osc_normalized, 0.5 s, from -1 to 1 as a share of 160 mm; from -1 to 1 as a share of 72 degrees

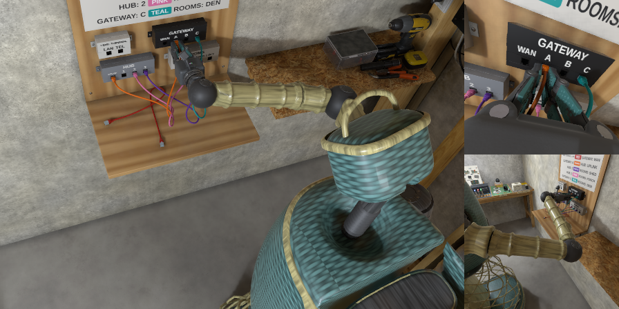R 877 18 1128, 98 -10 -17, -10 -99 1, 12. Base. Camera -175 522 2260, 45 -35 -82, -46 -88 12

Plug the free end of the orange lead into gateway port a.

[0.007, -0.001, -0.012, -0.011, -0.058, -0.002, 1.00, 0.000, 0.000, 0.000]
